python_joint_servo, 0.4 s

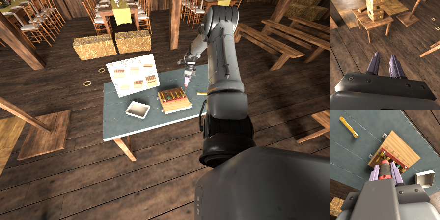R joints -12 120 -72 77 -4 43 -69, 131 -816 225, 0 0 -100, 25 97 0, 32. L joints 98 109 -130 75 -14 39 -119, 335 726 171, 76 -21 -62, -27 -96 0, 30. Torso joints 545. Head -80 53. Camera 173 -73 820, 11 -59 -80, -98 -18 0
right.servo_j([-0.214, 2.103, -1.260, 1.345, -0.070, 0.744, -1.210])
right.gripper.move(0.032)
left.servo_j([1.712, 1.907, -2.277, 1.313, -0.239, 0.686, -2.080])
left.gripper.move(0.030)
torso.move(0.545)
head.move(-1.394, 0.927)

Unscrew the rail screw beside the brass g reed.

right.servo_j([-0.009, 2.067, -1.237, 1.340, -0.372, 0.711, -0.547])
right.gripper.move(0.000)
